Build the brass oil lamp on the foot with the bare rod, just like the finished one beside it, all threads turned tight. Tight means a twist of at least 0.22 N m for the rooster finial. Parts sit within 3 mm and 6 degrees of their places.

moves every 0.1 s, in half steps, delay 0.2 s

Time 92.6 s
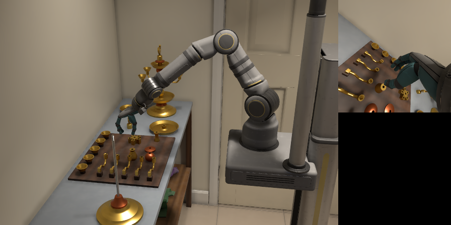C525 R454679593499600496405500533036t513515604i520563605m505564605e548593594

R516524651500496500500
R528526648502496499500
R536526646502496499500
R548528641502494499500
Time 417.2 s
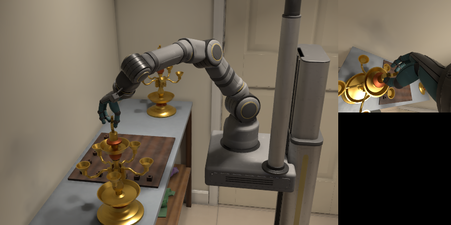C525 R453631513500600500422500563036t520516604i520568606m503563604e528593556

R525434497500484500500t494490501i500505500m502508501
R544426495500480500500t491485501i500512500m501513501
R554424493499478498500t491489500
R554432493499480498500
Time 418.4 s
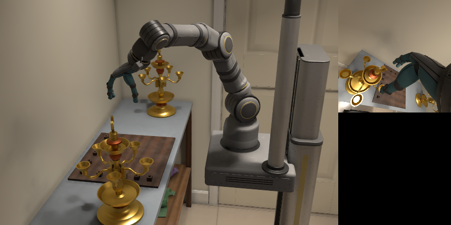C525 R464611511500600500411500546070t513498604i520581606m505581605e537587559

hold
hold
hold
hold
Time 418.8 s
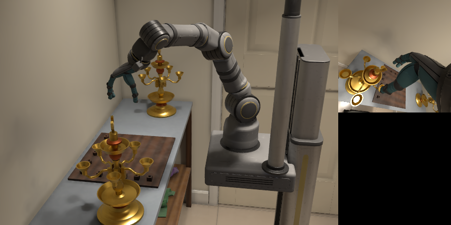C525 R464611511500600500411500546070t513498604i520581606m505581605e537587559

hold
hold
hold
hold
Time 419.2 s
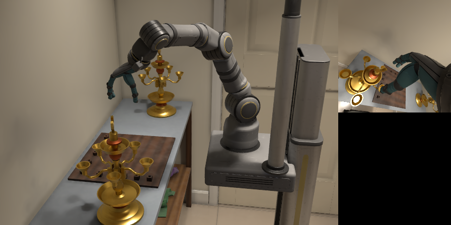C525 R464611511500600500411500546070t513498604i520581606m505581605e537587559

done
